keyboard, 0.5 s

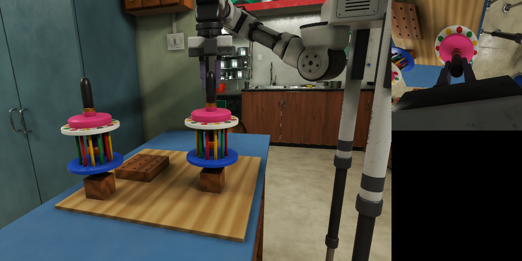R 38 52 691, 0 100 0, 100 0 0, 26. Base. Camera 1172, -1 25 97, 100 4 0

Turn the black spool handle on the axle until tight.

> q16 z12
